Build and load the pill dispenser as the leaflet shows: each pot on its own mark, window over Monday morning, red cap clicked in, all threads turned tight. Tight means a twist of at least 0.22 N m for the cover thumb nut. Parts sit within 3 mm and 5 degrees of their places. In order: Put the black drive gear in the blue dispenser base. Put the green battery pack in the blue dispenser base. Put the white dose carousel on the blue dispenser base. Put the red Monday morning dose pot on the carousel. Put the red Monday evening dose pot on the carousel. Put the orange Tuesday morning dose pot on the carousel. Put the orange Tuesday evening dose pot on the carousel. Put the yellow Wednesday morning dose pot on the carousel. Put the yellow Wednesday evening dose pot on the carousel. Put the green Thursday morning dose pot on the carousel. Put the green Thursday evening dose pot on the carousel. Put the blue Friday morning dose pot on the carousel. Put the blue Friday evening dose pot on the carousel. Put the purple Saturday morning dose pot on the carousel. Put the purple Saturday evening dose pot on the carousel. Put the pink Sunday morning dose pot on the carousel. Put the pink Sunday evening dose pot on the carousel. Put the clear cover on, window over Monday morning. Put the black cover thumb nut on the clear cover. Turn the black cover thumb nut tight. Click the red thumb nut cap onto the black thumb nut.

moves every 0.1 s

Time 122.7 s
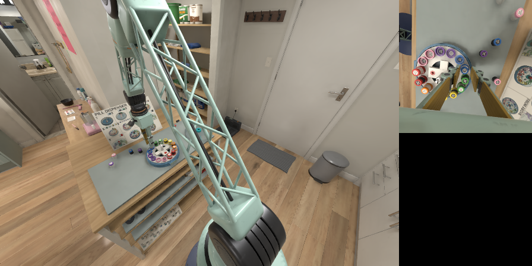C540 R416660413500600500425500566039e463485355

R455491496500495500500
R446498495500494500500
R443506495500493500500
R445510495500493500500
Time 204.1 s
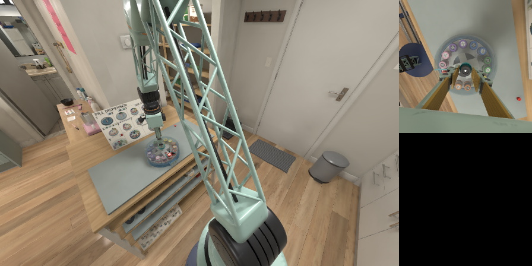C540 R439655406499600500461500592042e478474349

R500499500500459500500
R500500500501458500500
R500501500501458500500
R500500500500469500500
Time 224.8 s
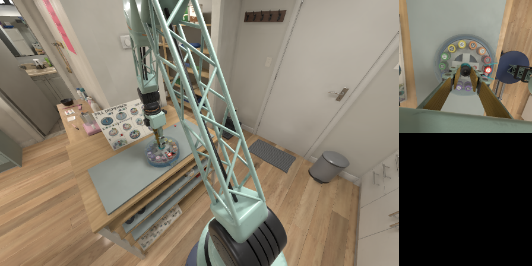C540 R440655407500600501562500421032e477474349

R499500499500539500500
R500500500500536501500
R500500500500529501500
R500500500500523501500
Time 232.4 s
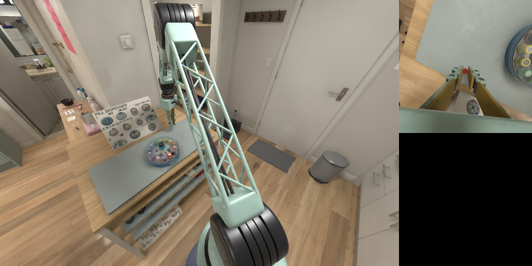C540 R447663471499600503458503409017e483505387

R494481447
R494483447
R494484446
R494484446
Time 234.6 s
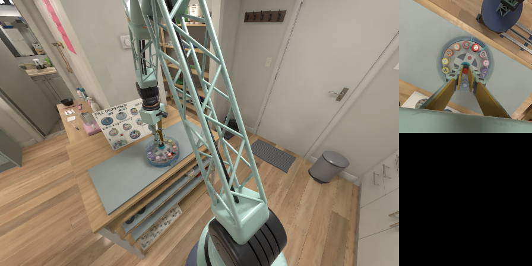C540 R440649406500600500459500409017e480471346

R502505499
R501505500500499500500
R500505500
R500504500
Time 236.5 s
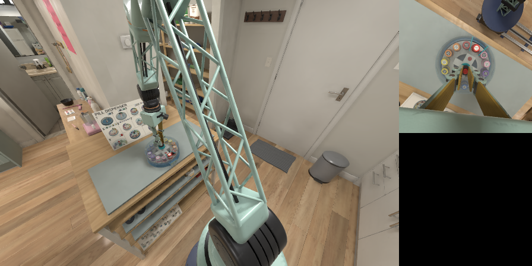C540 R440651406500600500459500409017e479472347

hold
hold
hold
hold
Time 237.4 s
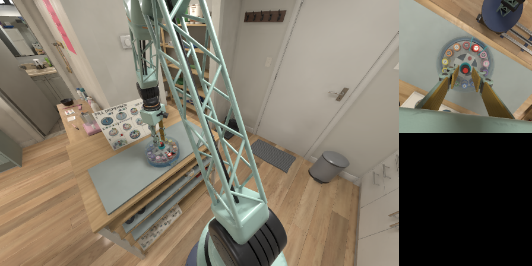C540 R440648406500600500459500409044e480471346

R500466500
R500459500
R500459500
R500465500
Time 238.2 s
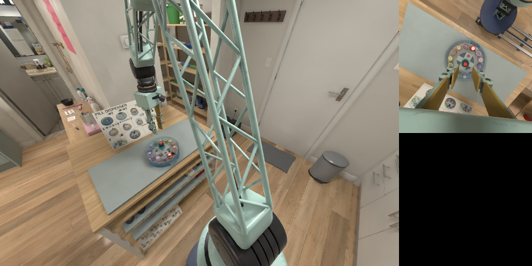C540 R440624406500600500459500409044e489461332

hold
hold
hold
hold
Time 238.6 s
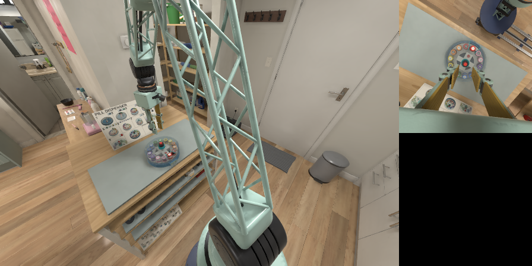C540 R440624406500600500459500409044e489461332

hold
hold
hold
hold
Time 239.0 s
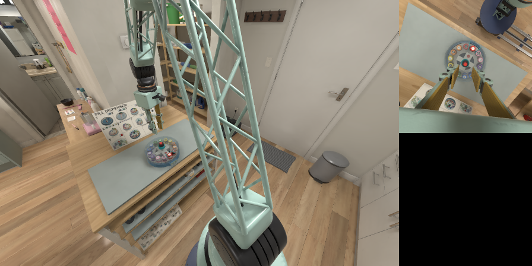C540 R440624406500600500459500409044e489461332

hold
hold
hold
hold
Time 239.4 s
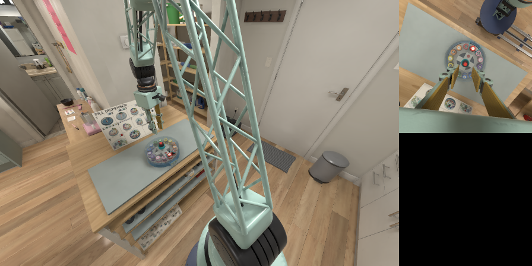C540 R440624406500600500459500409044e489461332

done
